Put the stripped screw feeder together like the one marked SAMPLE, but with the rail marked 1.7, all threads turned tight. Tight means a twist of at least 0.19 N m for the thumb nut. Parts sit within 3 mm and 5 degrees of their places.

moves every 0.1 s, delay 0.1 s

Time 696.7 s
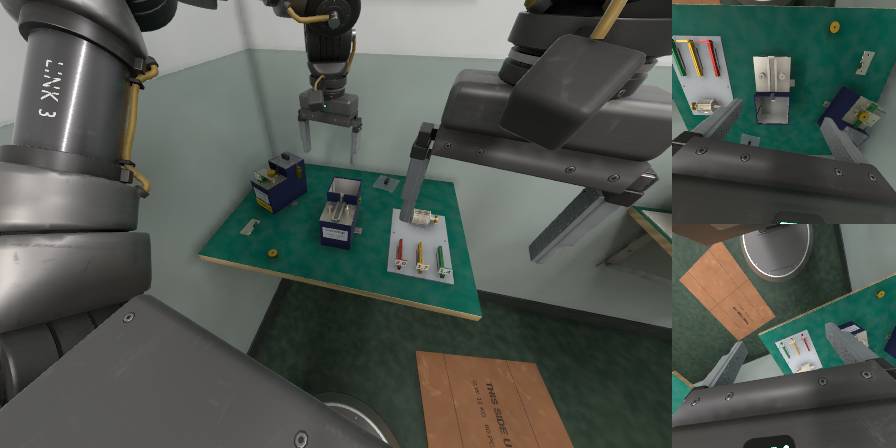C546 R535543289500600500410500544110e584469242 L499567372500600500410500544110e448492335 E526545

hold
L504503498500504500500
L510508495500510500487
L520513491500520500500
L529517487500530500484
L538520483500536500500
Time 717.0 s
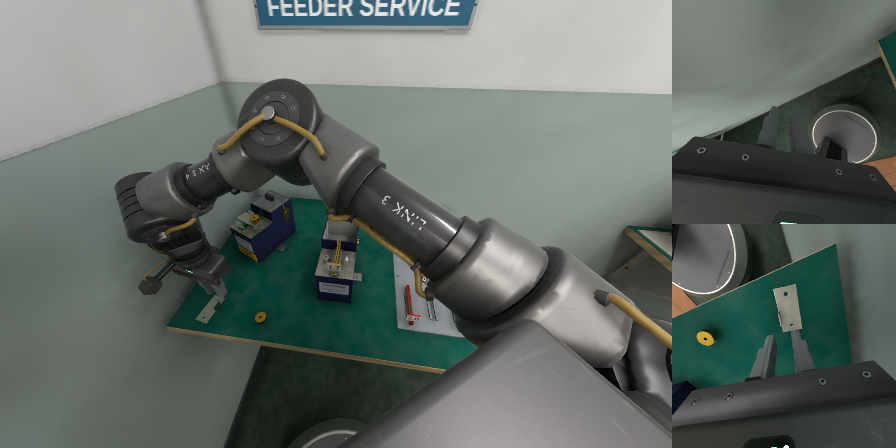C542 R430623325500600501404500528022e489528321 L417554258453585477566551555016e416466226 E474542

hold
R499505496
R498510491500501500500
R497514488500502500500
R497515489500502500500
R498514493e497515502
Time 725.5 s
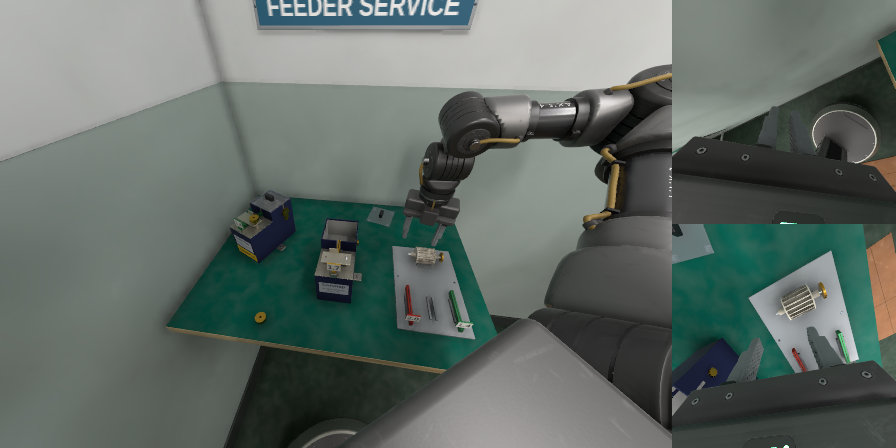C542 R558608354499600500595501467062e613525334 L417554257453585477566551556016e416466225 E474542

R520523505500486500500
R512515503500493500500
R506507502
R502501501
hold
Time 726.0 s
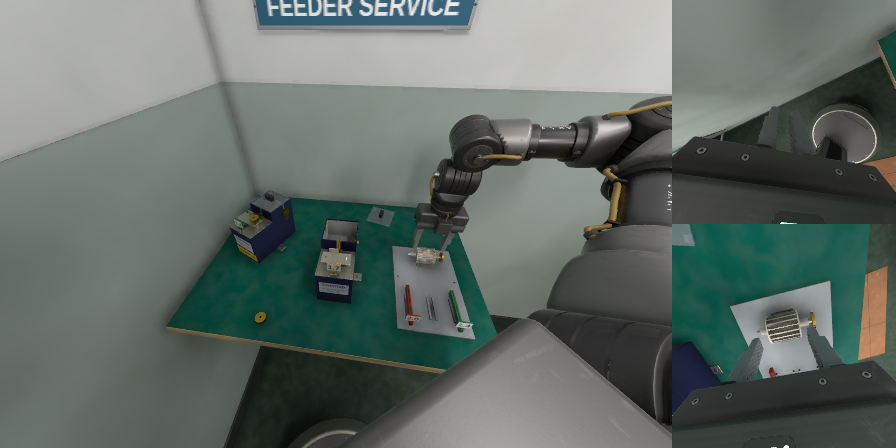C542 R566616356499600500599501485062e620533332 L417554257453585477566551556016e416466226 E474542

hold
hold
R501508501501499499500
R501516502
R500519501
R500515501500500500460
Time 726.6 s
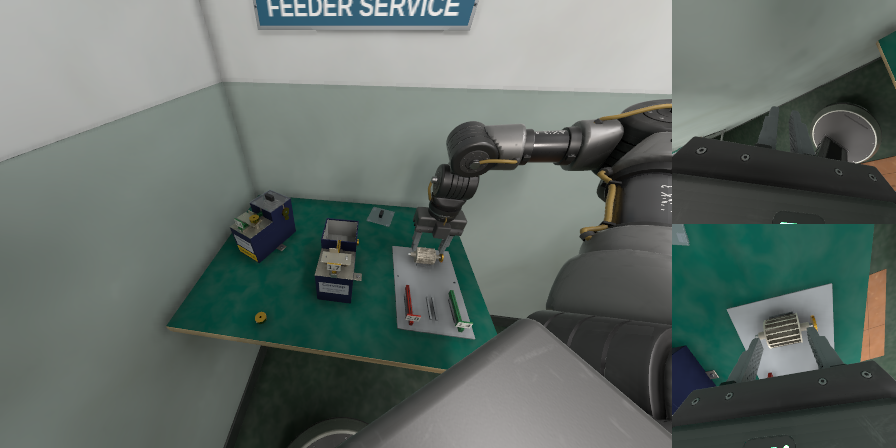C542 R567620356500600501599500486062e619534332 L417554258453585477566551556016e416466226 E474542

R500509500500500500460
R500503500500500500460
R500500500500500500460
R500498500500500500490
R500488500500500500490
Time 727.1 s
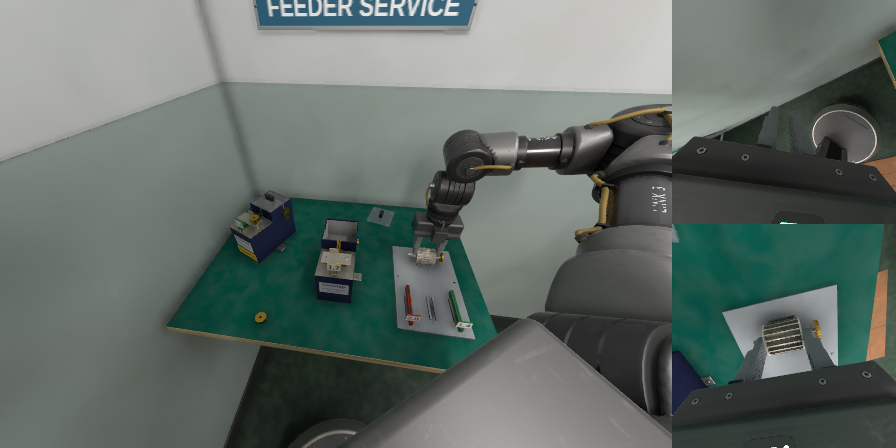C542 R566623357500600501599500486049e619536333 L417554258453585477566551556016e416466226 E474542

R499476500500498500490
R495463499500486500500e499481495
R490456499500472500500e495475496
R482457500500463500500e487472500
R475464500500460500500e479466502
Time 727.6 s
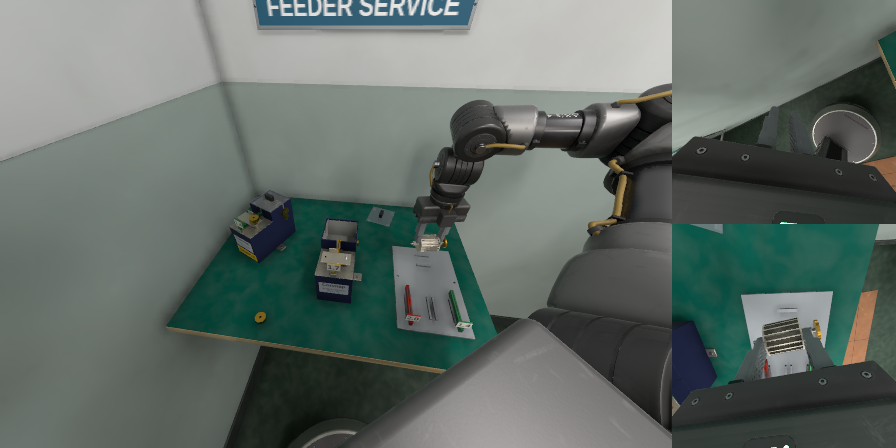C542 R564608356500600501599500511049e618529332 L417554258453585477566551556016e416466226 E474542

R470469501500459499500e473464505
R466472500500459500500e470468506
R466475500500459500500e471474506
R468477500500459500500e473478504
R473479500500460500500e476481502
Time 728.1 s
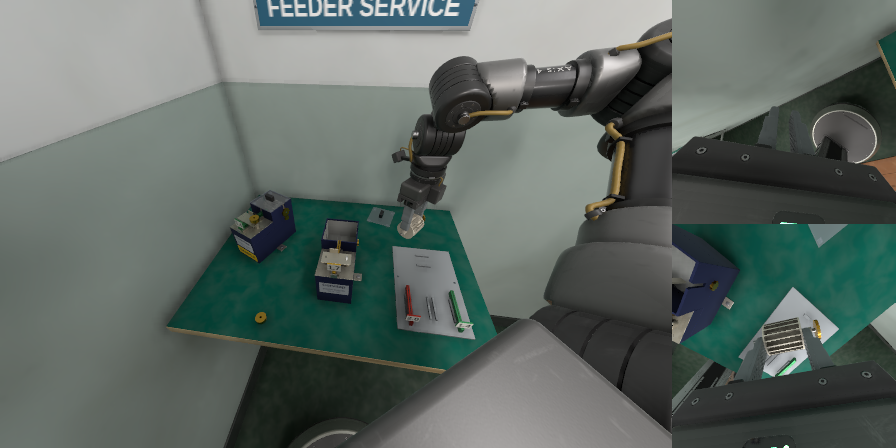C542 R548593357500600501567499574049e606514334 L417555258453585477566551555016e416466226 E474542

R475480500500460500500e479483501
R477480500500459500500e481483500
R478482500500459500500e481484499
R476483500500459500500e479484499
R473485500500459500500e475485500
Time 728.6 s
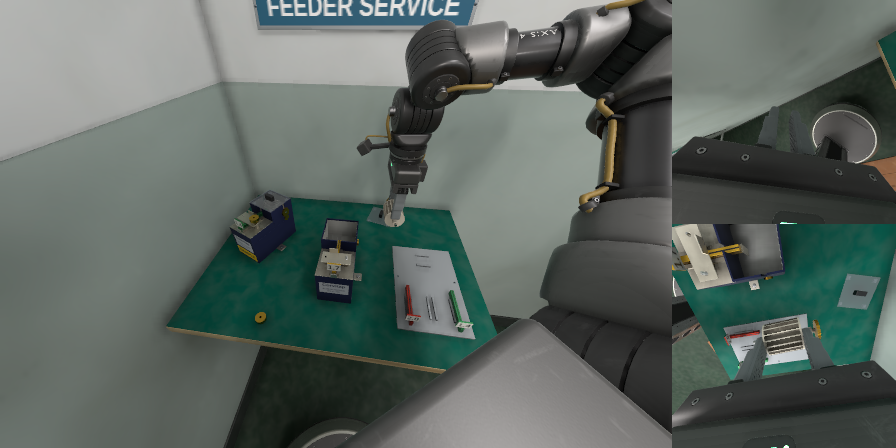C542 R536583357500600501502499600049e594504334 L417554258453585477566551555016e416466226 E474542

R468485500500459500500e471485501
R464487500500459500500e467486502
R461491500500459500500e464488502
R461496500500460500500e463490502
R465505501500460500500
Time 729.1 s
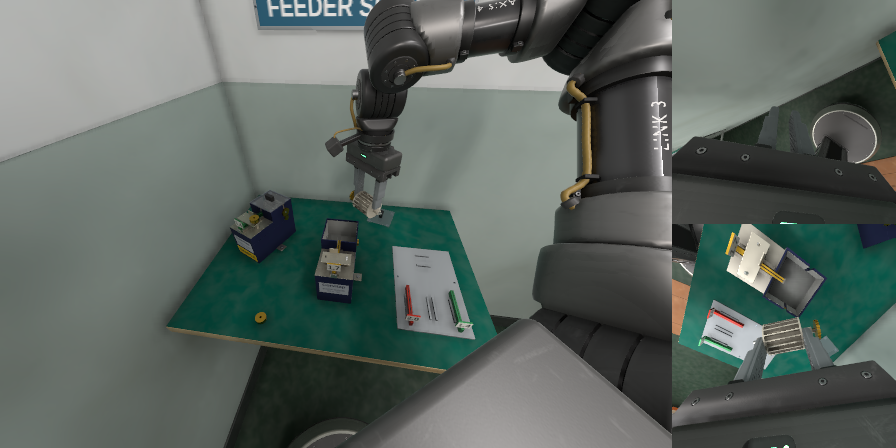C542 R517577357500600500430500571049e575496335 L417555257453585477566551555016e416466226 E474542

R470515501500460500500
R478528500500462500500e479514514
R485535500500467501500e485519515
R492532500500477501500
R498522500501487500500
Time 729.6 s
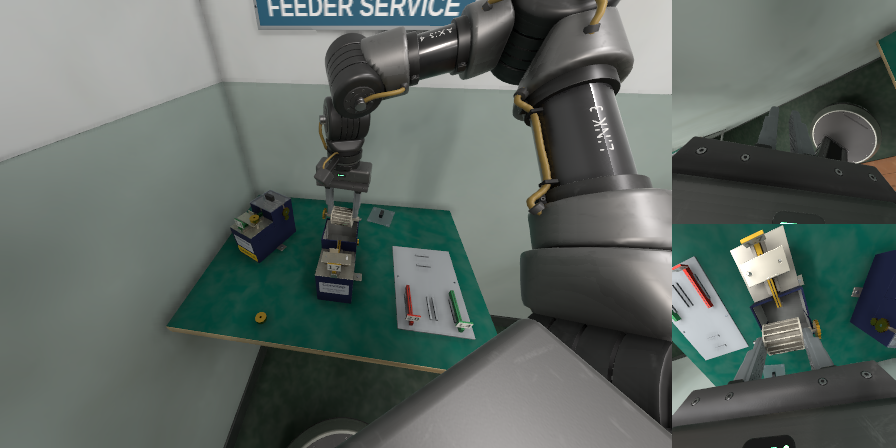C542 R506589357500600500402500522049e565500340 L417554257453585477566551555016e416466226 E474542

R500510499
R500503499
hold
hold
hold
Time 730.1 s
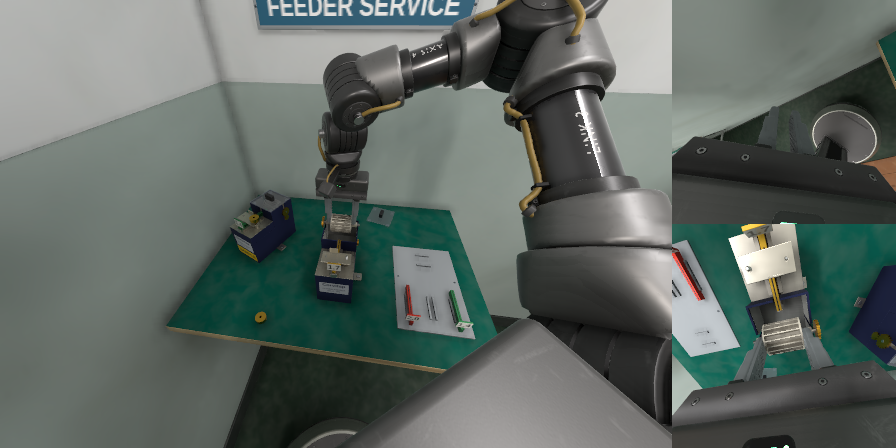C542 R506593357500600501401500514049e564503342 L417554258453585477566551556016e416466226 E474542

hold
hold
R500502499499500500500
R500504499
R501506499
R500505500
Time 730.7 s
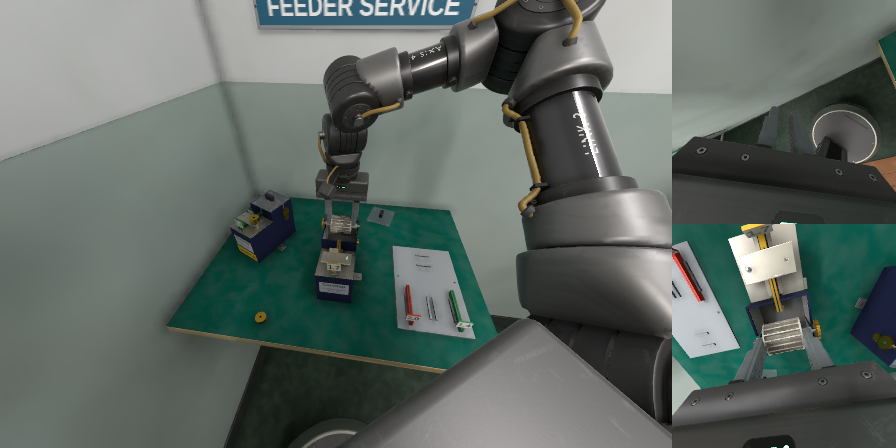C542 R506594357500600500401500515049e564503342 L417554257453585477566551555016e416466225 E474542

hold
R499501500
hold
R498500500
R499501500
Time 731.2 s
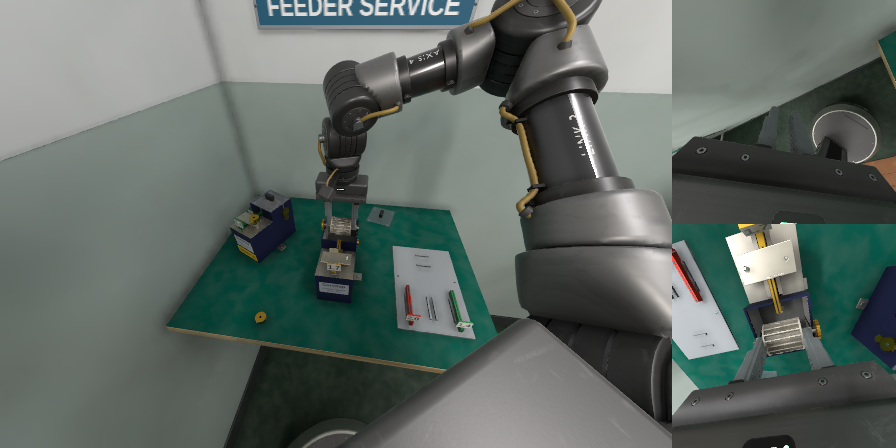C542 R506595357500600500401500515049e563504343 L417554258453585477566551556016e416466225 E474542

R501501499
R501501499
R501500500500499500500
R500500500
hold
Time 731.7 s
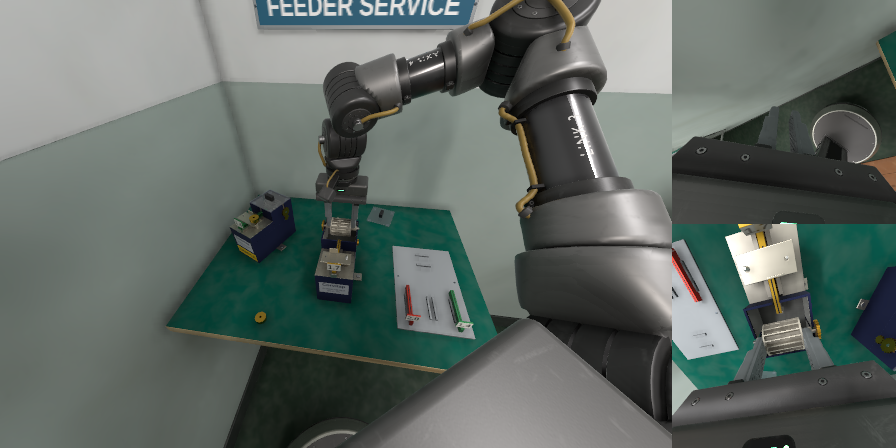C542 R506596357500600500401500514049e563505343 L417554257453585477566551555016e416466225 E474542

hold
R500502500
R500505500
R500509500
R500512500
R500513500
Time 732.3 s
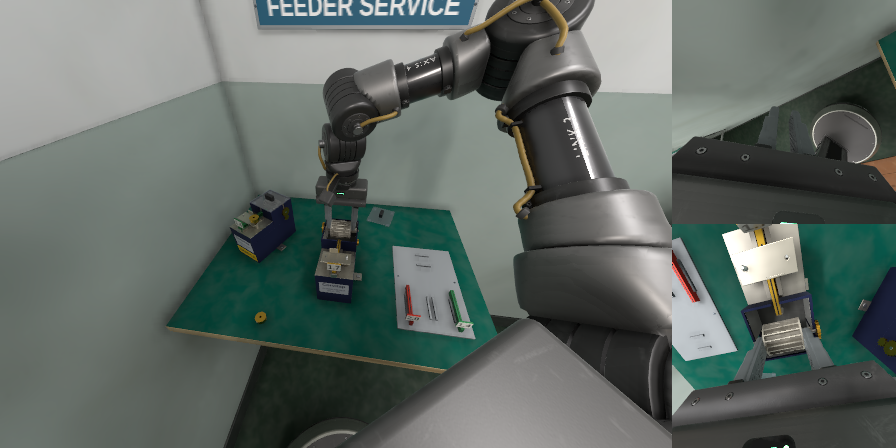C542 R506598357500600500401500514049e563506344 L417554258453585477566551556016e416466225 E474542

R500511499
R500508500
R500505500
R500503500
hold
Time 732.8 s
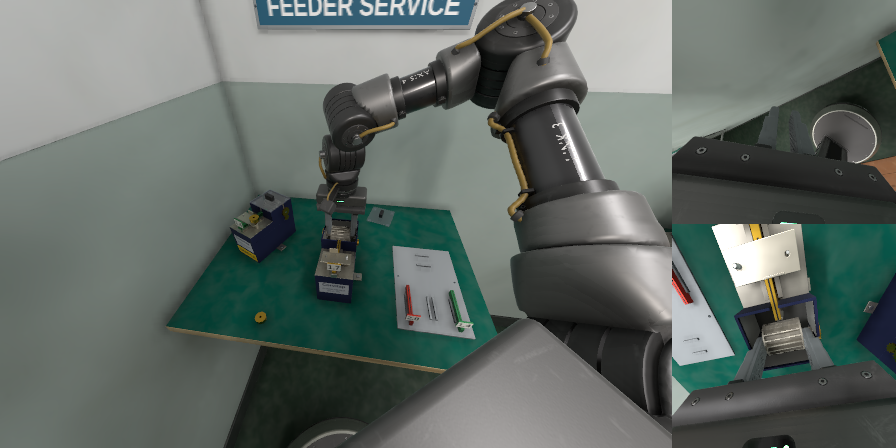C542 R506603357500600500401500514049e562509346 L417554258453585477566551556016e416466226 E474542

hold
R500501500500500500510
R500501500500500500507
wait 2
R500494499
R500483499
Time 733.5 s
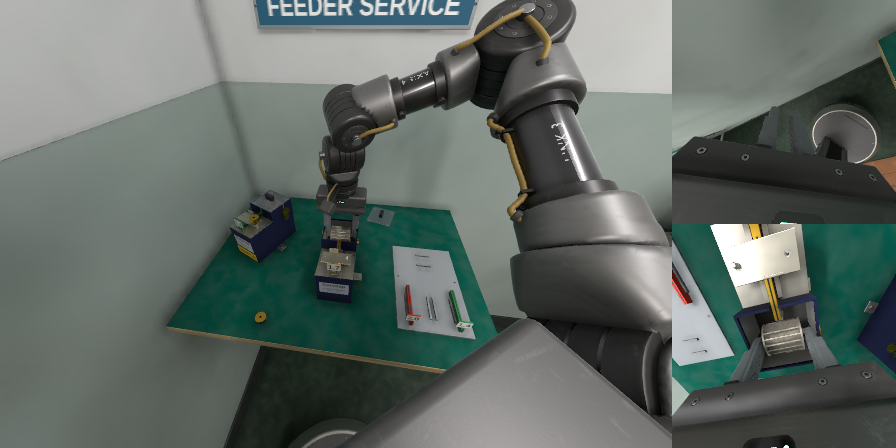C542 R506603357500600500401500514056e562509346 L417554257453585477566551555016e416466225 E474542

R496475495500499500500
R488474488500496500500
R477481478500493500495
R466491469500491500500e470488492
R458500461500490500491e459492493
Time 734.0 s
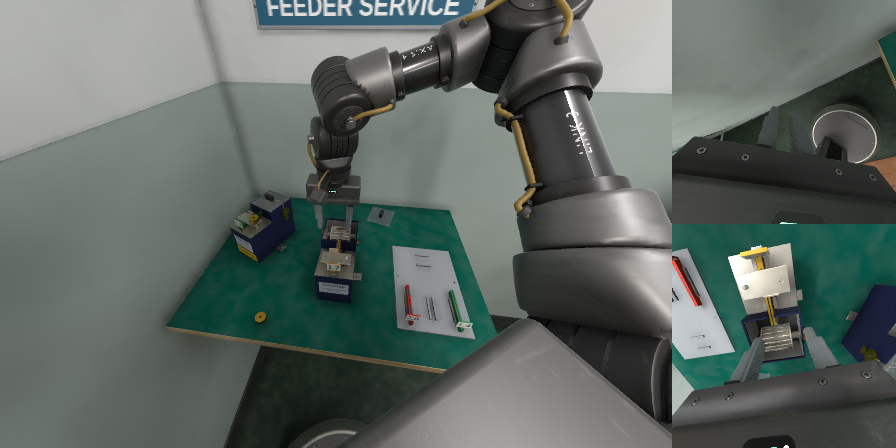C542 R499593351500600500400500507054e560503342 L417554258453585477566551556016e416466226 E474542

R453505456500489500500e452496492
R452509455500488500496
R453513455500487500500
R457517459500487500500
R462521465500488501500
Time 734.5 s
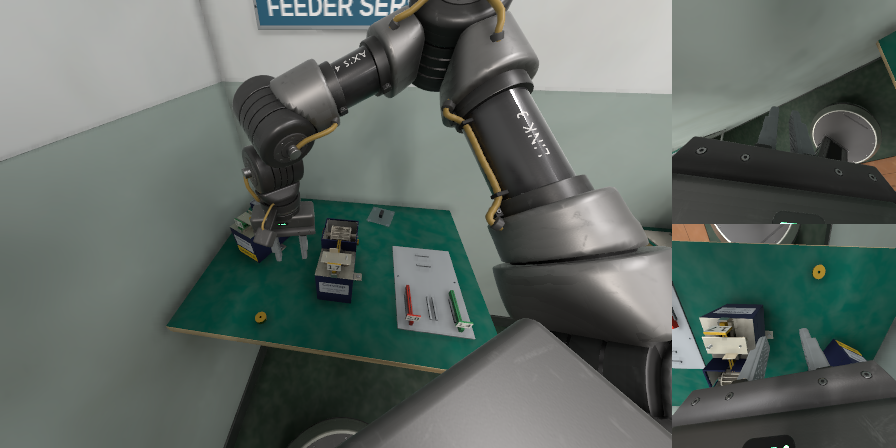C542 R476597329500600501401500487043e536502338 L417554258453585477566551555016e416466226 E474542

R467527470500488501500
R473532474499489501500
R478537479500490500500
R482540484500492500500
R487536488500494501500
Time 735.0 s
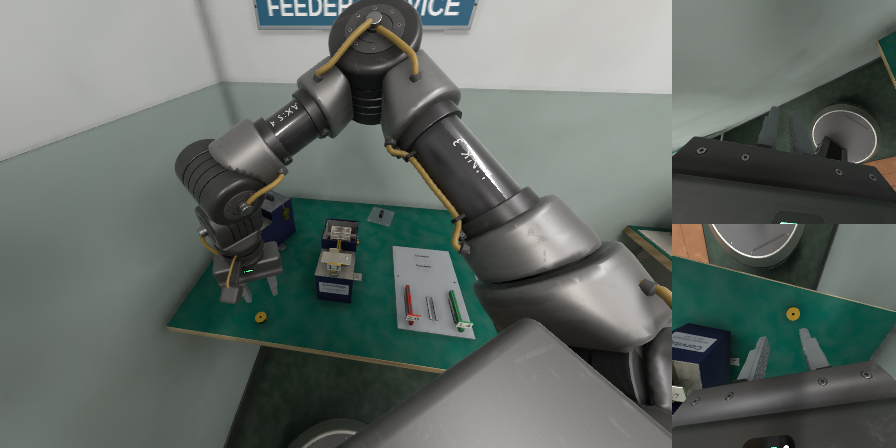C542 R461613315500600501405500468043e514511334 L417554258453585477566551555016e416466226 E474542

R492527492500496501500e484517498
R496516496
R498506498
hold
hold
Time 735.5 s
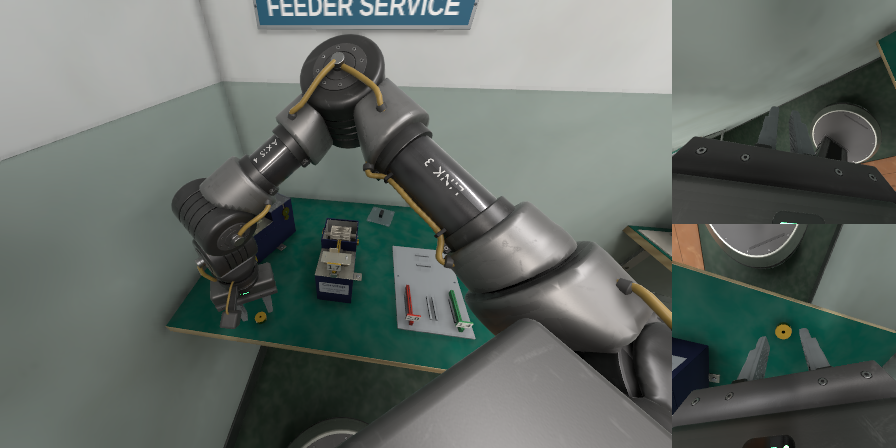C542 R458623312500600501407500463043e506519333 L417554258453585477566551556016e416466226 E474542

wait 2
R501509500500499500500
R501517500
R501520500
R500516501499500500460
R500509500500500500460
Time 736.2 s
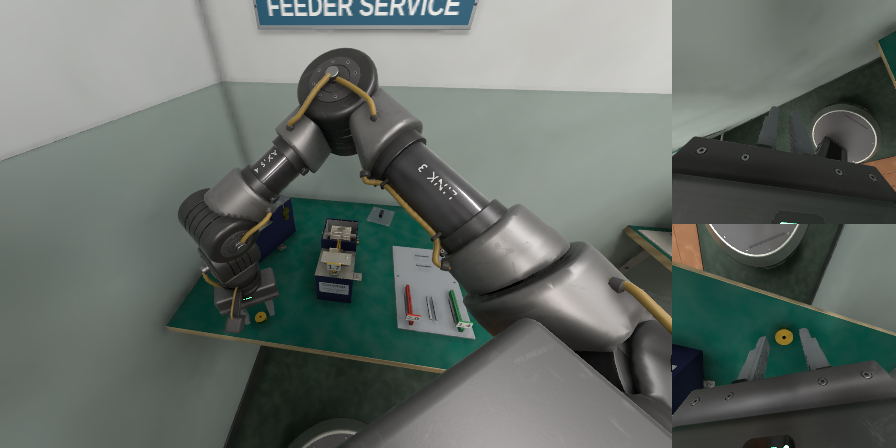C542 R458628313500600500407500463043e505523334 L417554257453585477566551555016e416466225 E474542

R500503500500500500460
R500500499500500500472
R500500500
hold
R501498500
R501488500
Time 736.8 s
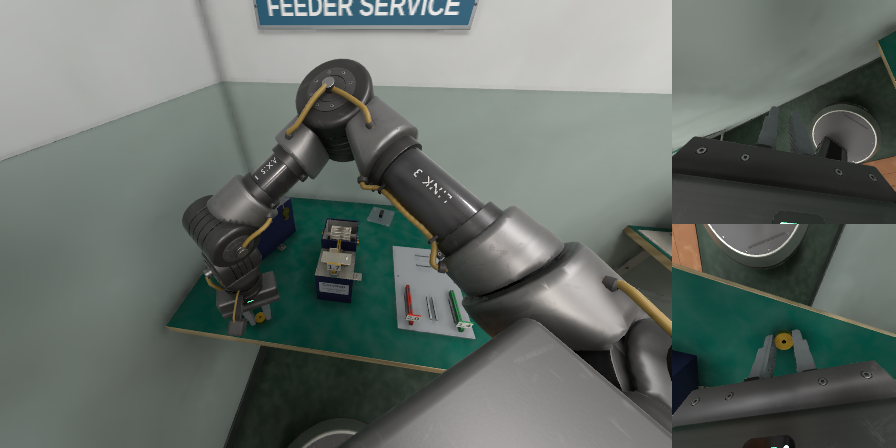C542 R458630313500600500407500463024e504525334 L417554258453585477566551556016e416466225 E474542

R501475500
R505461502
R510453504
R520452508
R529456512500501500500
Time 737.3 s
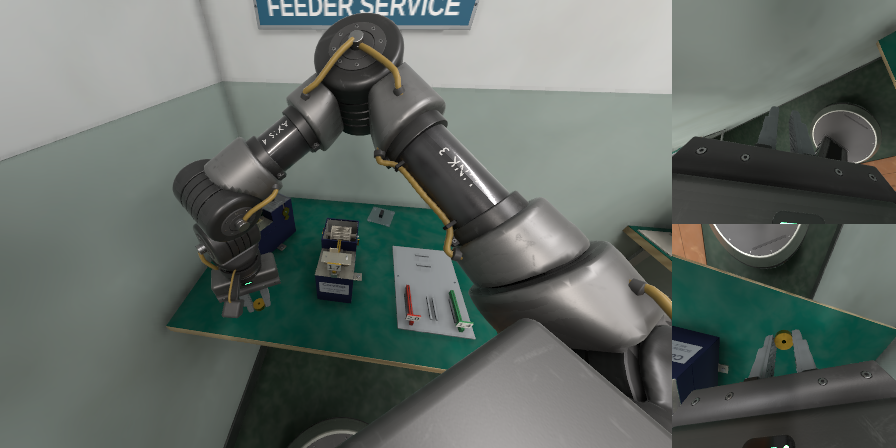C542 R461614314499600500407500463024e510514334 L417554258453585477566551556016e416466226 E474542

R541461517500503500500
R550465521500505499500e557472507
R556469524500507499500e564476506
R559473525500508499500e568482506
R558478524500508500500e566489504
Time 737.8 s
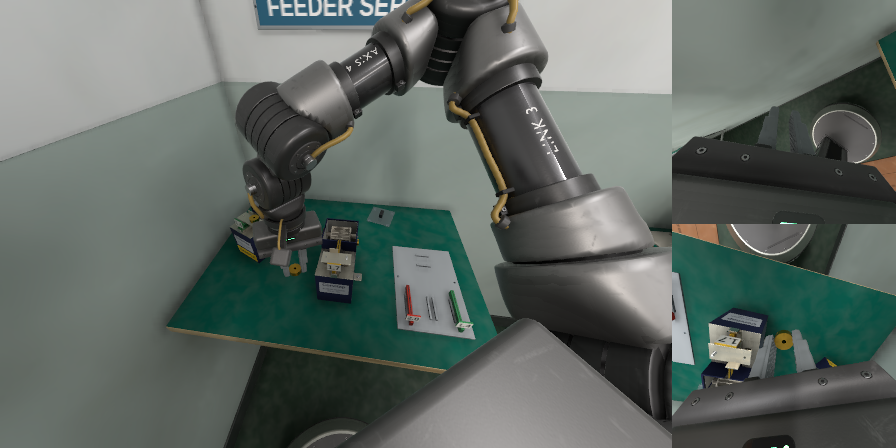C542 R484595323499600501405499470024e536499336 L417554258453585477566551555016e416466226 E474542

R553483522500508500500e560493501
R542494518500507499500e546500502
R532505514500506499500e532506503
R521513509e517509505
R513515506
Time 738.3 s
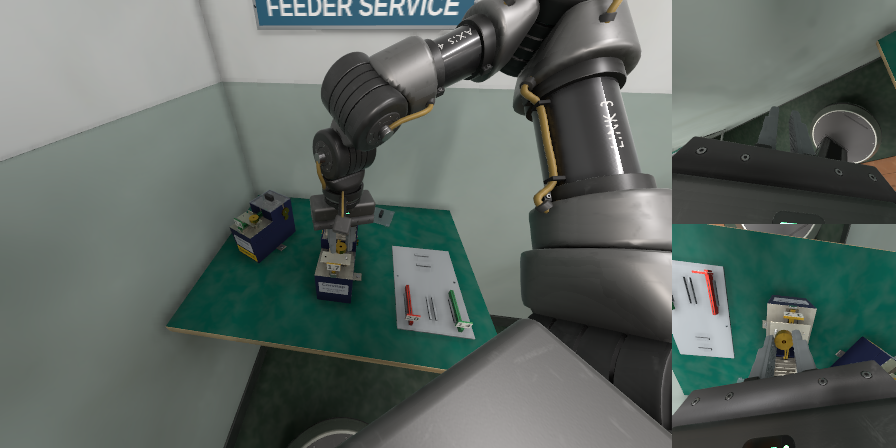C542 R506592332499600500402499481024e563498338 L417554257453585477566551555016e416466226 E474542

R506510502500501500500
R502504501500501500500
R500500500
hold
hold
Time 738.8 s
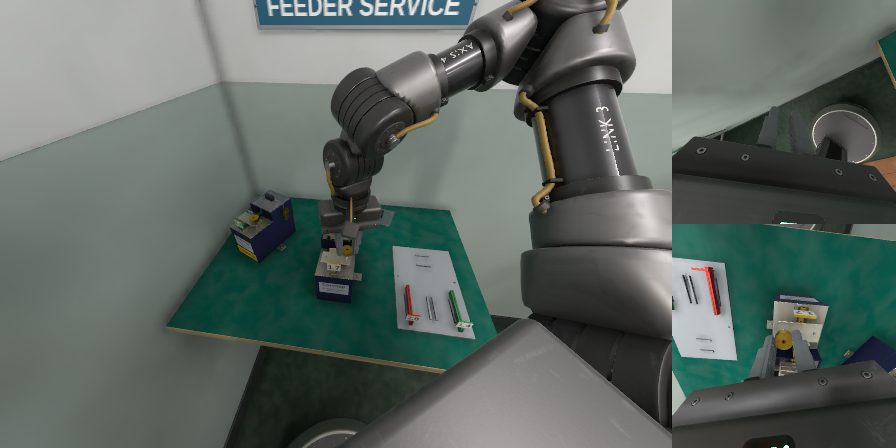C542 R509595334499600501402499482024e566500340 L417554258453585477566551556016e416466226 E474542

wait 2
R500501500
R499503500499500499500
R499505500
R500505500
R500505500
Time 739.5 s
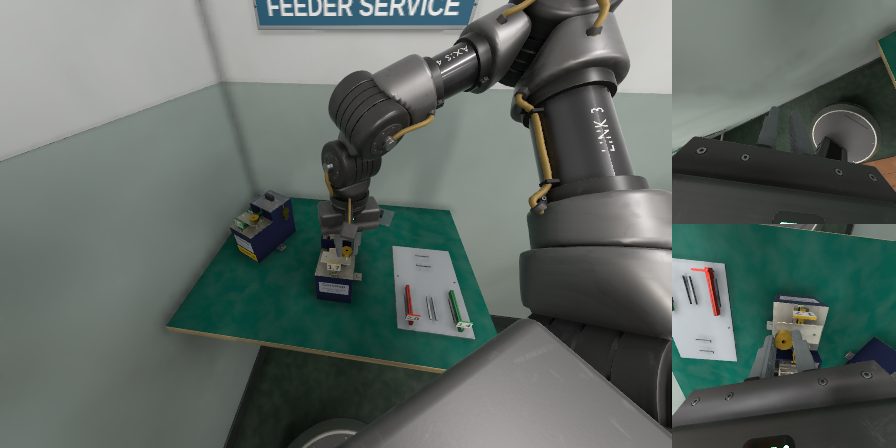C542 R508596334500600500402500482024e565501340 L417554258453585477566551556016e416466226 E474542

R500505500
R500504500
R500503500
hold
hold
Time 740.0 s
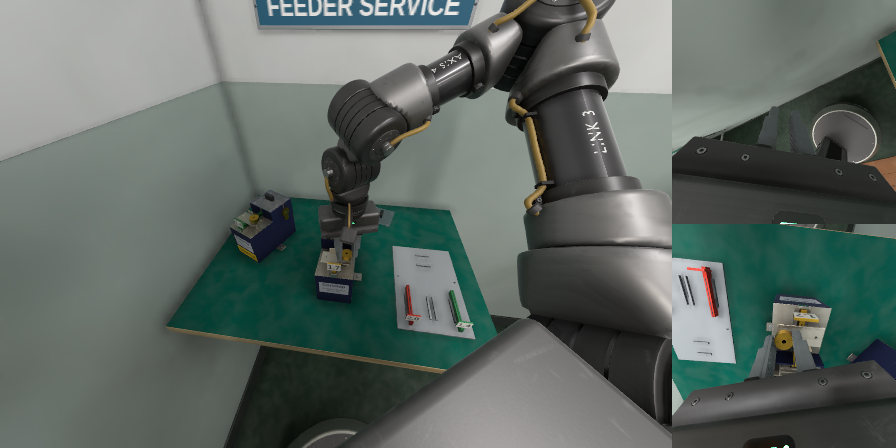C542 R509599334500600500402500482024e564503342 L417554257453585477566551555016e416466225 E474542

R500501500500516500500
R500501500500534500500
R500501500500549501500e501500500
R500501500500558501500
R499501500500563500500
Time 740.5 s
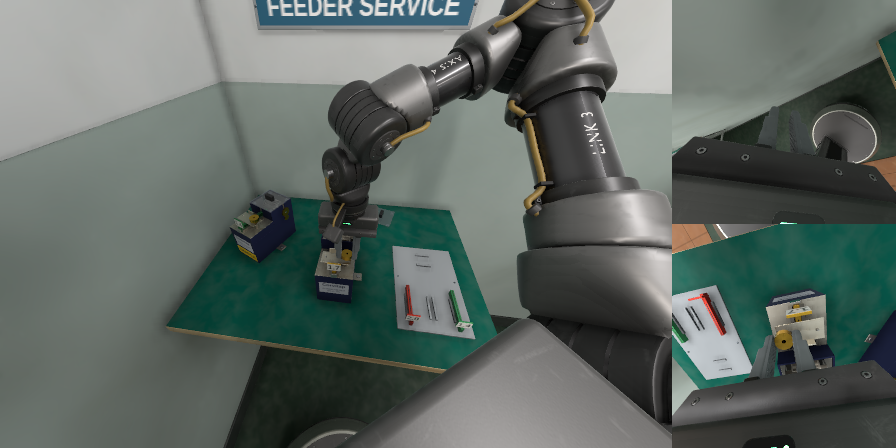C542 R508599334500600500402500521024e565503342 L417554258453585477566551556016e416466226 E474542

R499501500500564500500e500501500
R499501500500564501500
R499501500500564501500
R500501500500563501500e501501501
R500501500500563501500
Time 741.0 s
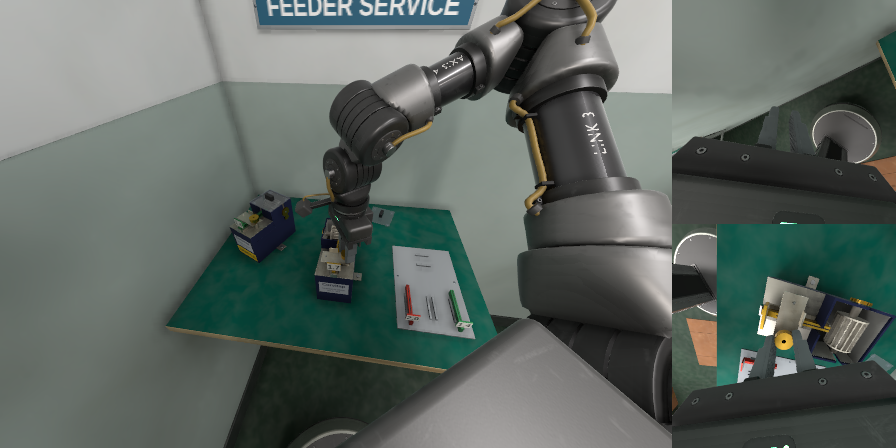C542 R508599334499600500476500597024e565503342 L417554258453585477566551556016e416466226 E474542

R500501501499563500500
R500501501499564500500e499501500
R500501501500564500500
R500501501500563500500
R500501501500563500500e499500500
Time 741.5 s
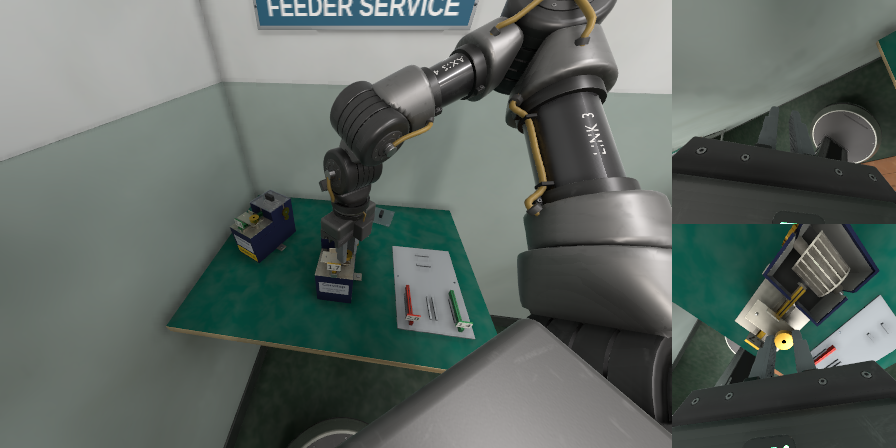C542 R508599334499600500576500565024e565504342 L417554258453585477566551556016e416466226 E474542

R500501501500563500500
R500501501500563500500e499499500
R500501500500564501500
R500501500500563500500
R501501500500564500500e499500500
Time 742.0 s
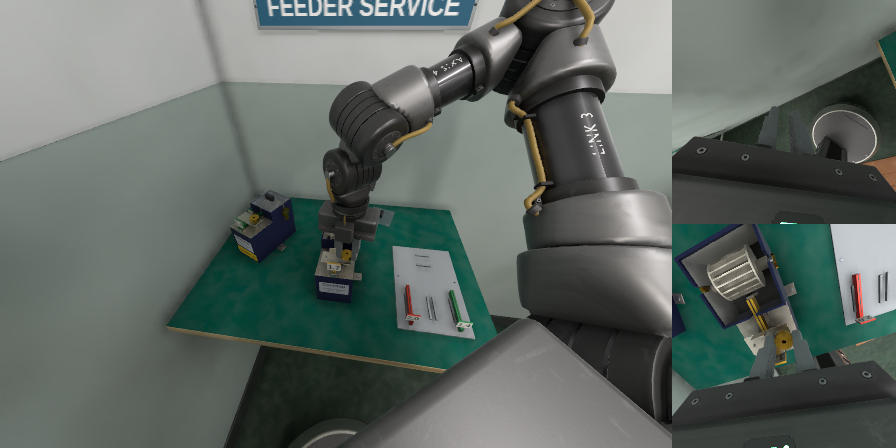C542 R509599334499600501592501461024e565504342 L417554258453585477566551556016e416466226 E474542

R501501500500563500500
R500501500500564500500e499499500
R500501500500564501500
R500501500500561501500
R500501500499553500500e500500501
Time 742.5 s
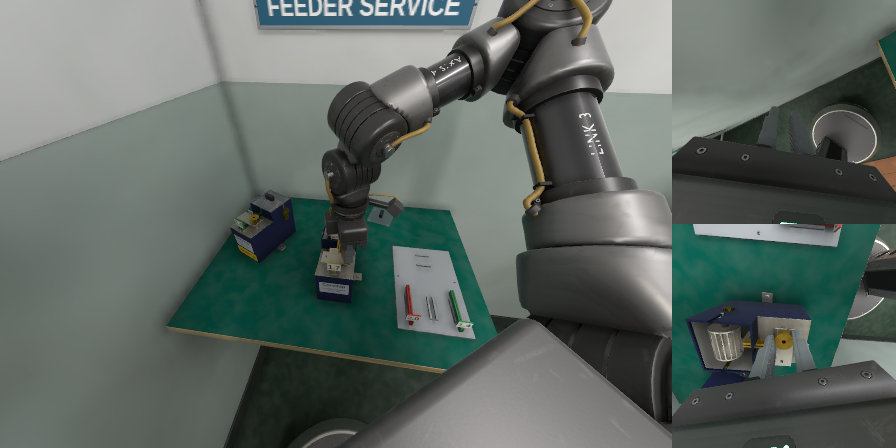C542 R509599334500600501505501400024e564504342 L417554258453585477566551556016e416466226 E474542

R500501500499540500510
R500501500500523500505
hold
hold
hold
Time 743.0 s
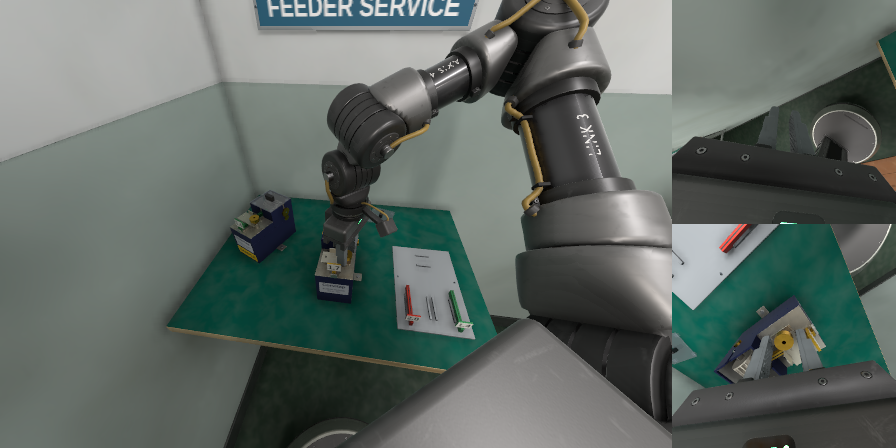C542 R509600334500600501448501415032e564504343 L417555258453585477566551555016e416466226 E474542

hold
R500499499500498500500
R500497500500490500500
R500495500500478500500
R500495500500461500500
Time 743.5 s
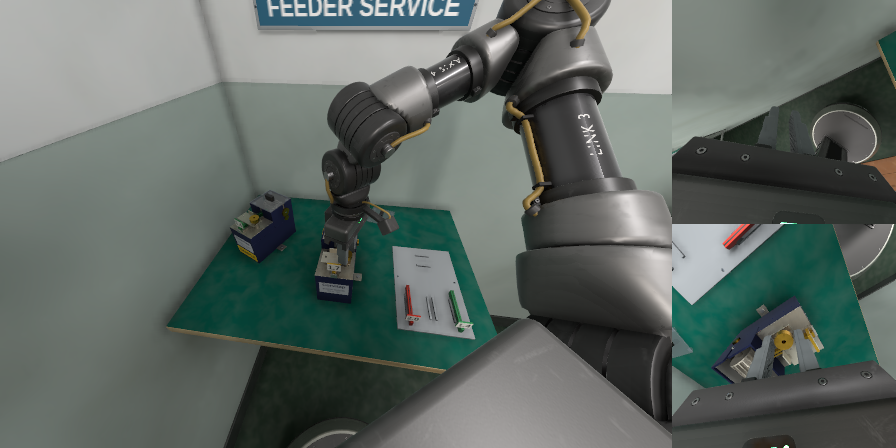C542 R509599334500600501457501410029e564504342 L417555257453585477566551556016e416466226 E474542

R500497500500447500500e501497497
R500499500500440500500
R500500500500438500500
R500500500501438500500e500499499
R500500500501438500500
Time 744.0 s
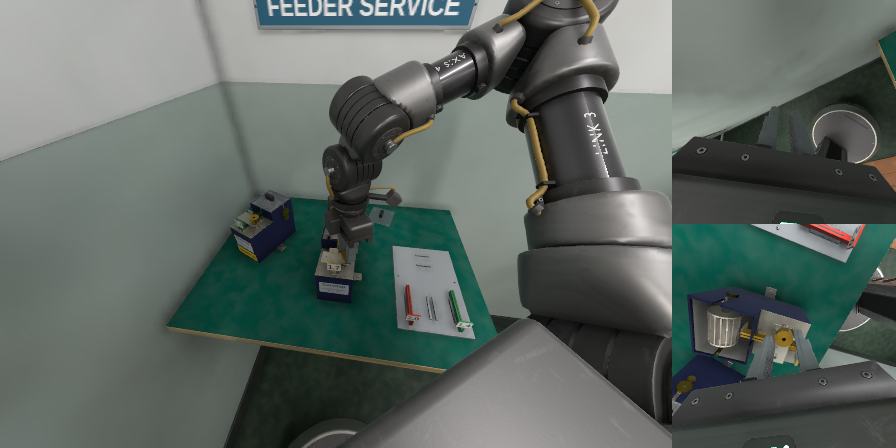C542 R508597334499600500548501412029e565503342 L417554258453585477566551556016e416466226 E474542

R500500500501439499500
R500500500500438499500e500499500
R500500500500438500500
R500500500500438500500
R500500500501438500500e501499499
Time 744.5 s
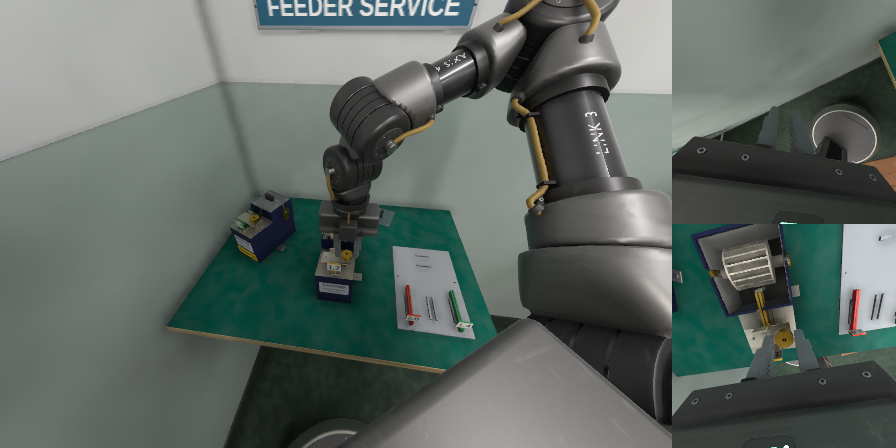C542 R509598334499600501600501501029e565503342 L417554258453585477566551556016e416466226 E474542

R500500500501439500500
R500499499500438500500e500498498
R500499499500439500500
R500500500500438500500
R500501501501438500500e499499500
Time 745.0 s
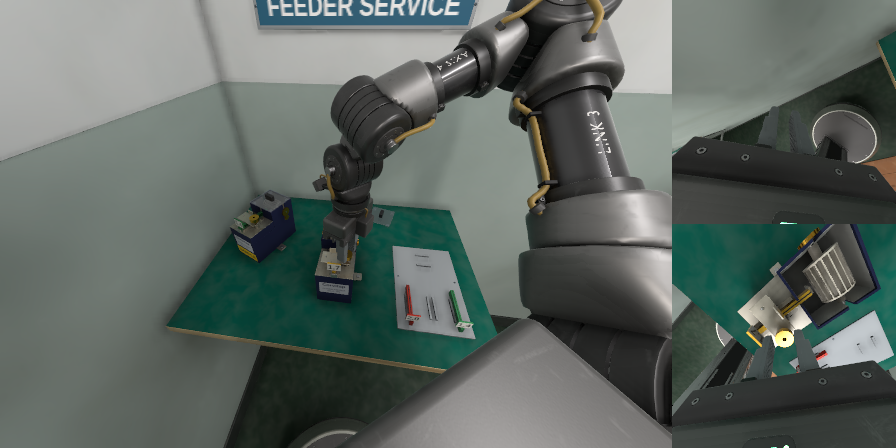C542 R508597334499600500547501589029e566502341 L417554258453585477566551556016e416466226 E474542

R500500501501439500500
R500499500501439500500
R500500499500439499500e499499499
R501500499500438499500
R500500500500439500500e499497498
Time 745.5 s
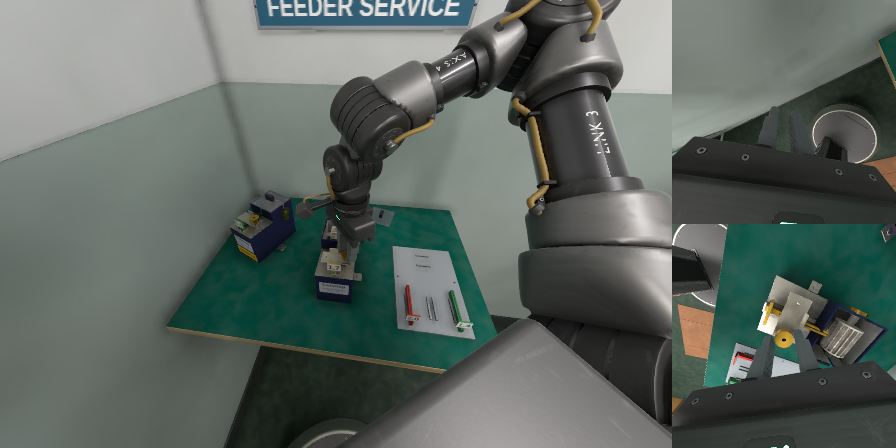C542 R508598334500600500443500583029e565502341 L417554258453585477566551555016e416466226 E474542

R500500500500440500500
R500500500500446500500
R500500500500455500500
R500502500500472500500
R500505500500485500500
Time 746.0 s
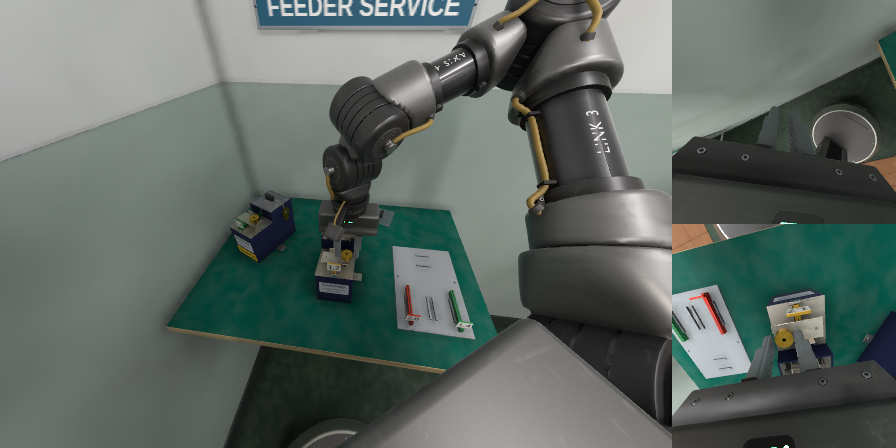C542 R509598334500600500400500505029e565502341 L417554258453585477566551555016e416466226 E474542

hold
R500502500
hold
hold
R500500500500500500471
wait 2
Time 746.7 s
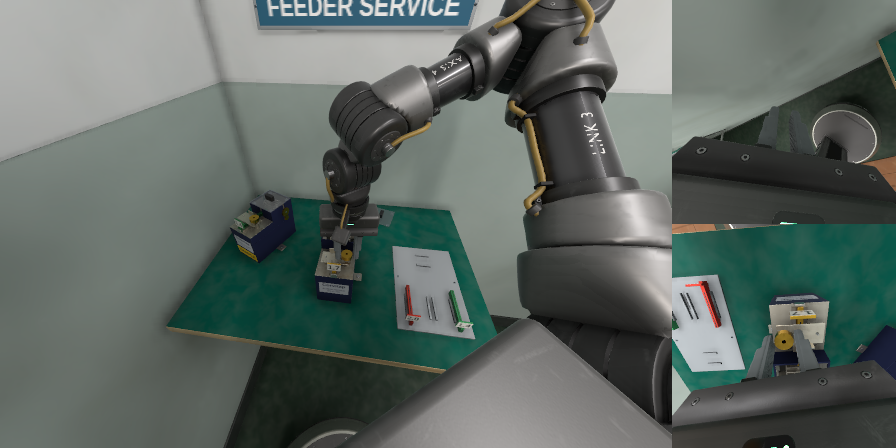C542 R509599334500600500400500498029e565503342 L417554258453585477566551556016e416466226 E474542

hold
hold
hold
R500500500500509500500e499497498
R500500500500524500500
R500500500500540500500
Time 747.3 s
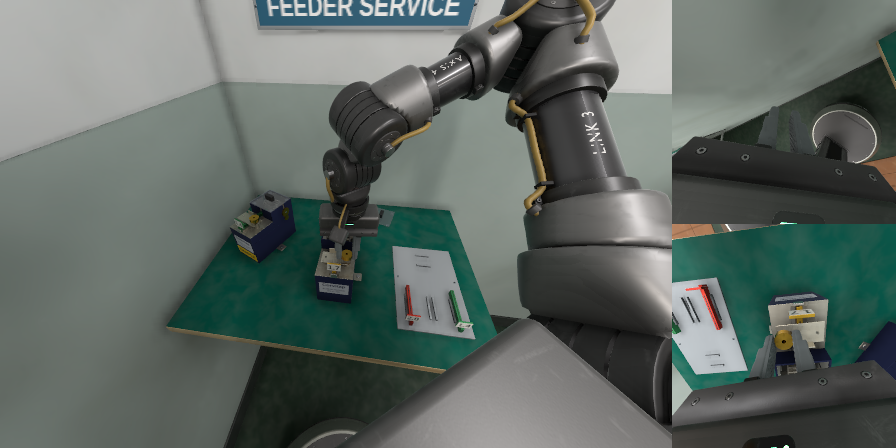C542 R509599334500600500400500506024e565503342 L417554258453585477566551556016e416466226 E474542

R500500500500552500500
R500500500500559500500e500500500
R500500500500561500500
R500500500500562500500
R500500500500561500500e501500500
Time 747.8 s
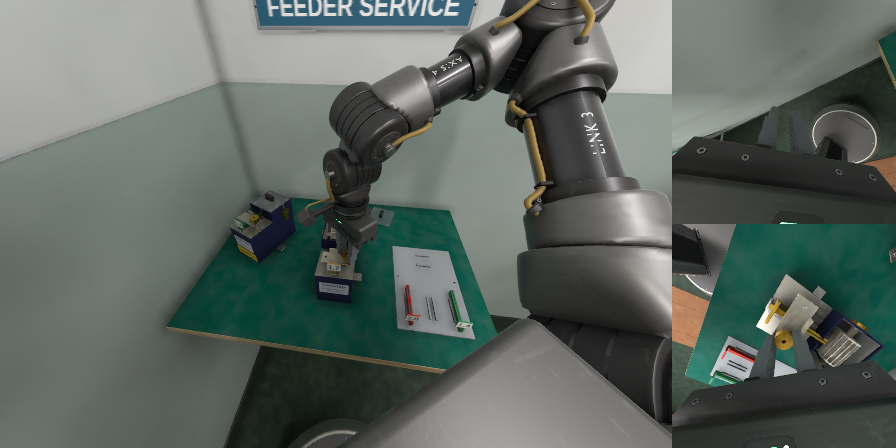C542 R509599334500600500447500585024e565503342 L417554258453585477566551556016e416466226 E474542

R500500500500561501500
R500500500500562501500e501499499
R500500500499562501500
R500500500499561500500
R500500500499561500500e499500500
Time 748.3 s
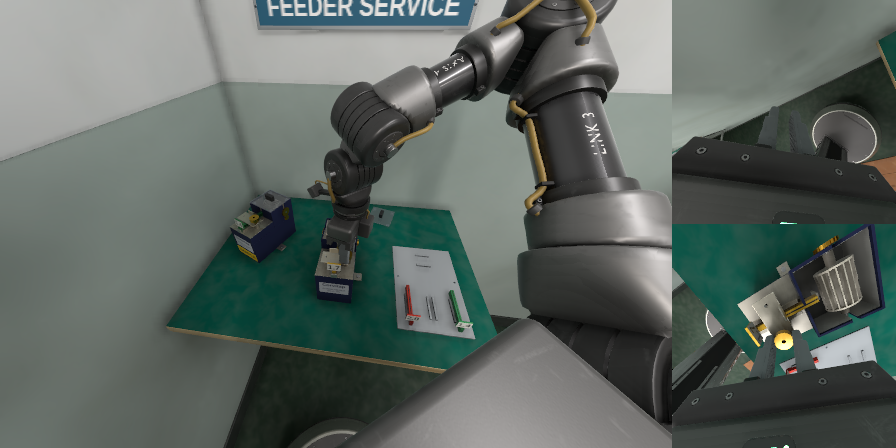C542 R509599334499600500550500587024e565503342 L417554258453585477566551556016e416466226 E474542

R500500500500562500500
R500500500500562500500
R500500500500562500500e499500500
R500500500500561501500
R500500500500562501500e499498499
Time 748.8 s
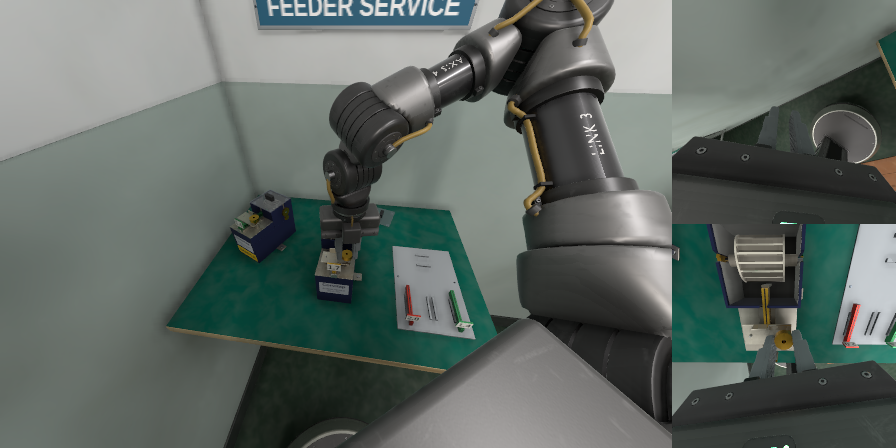C542 R509599334499600501600501498024e565504342 L417554258453585477566551555016e416466226 E474542

R500500500500562501500
R500500500500562500500
R500500500499561500500e500501500
R500500500499562501500
R500500500500561500500
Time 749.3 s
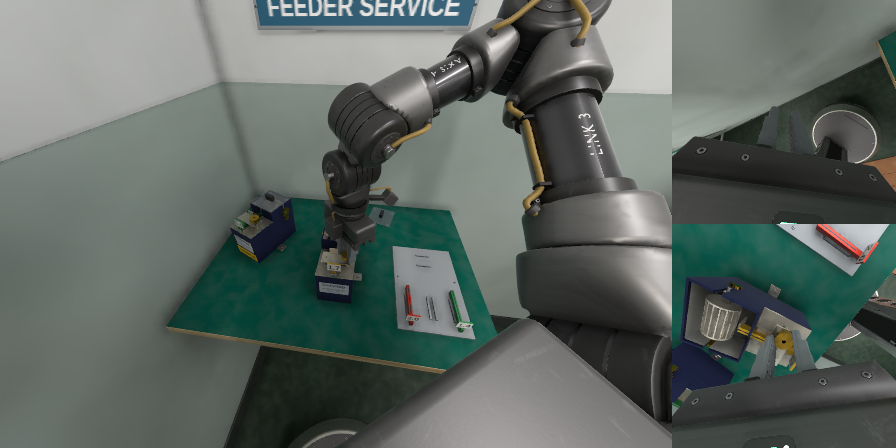C542 R509599334500600501545501410024e564504342 L417554258453585477566551555016e416466226 E474542

R501500500500561500500e499500500
R501500500500555500500
R501500500500546500500
R501500500500531500510
R500500500500515500505
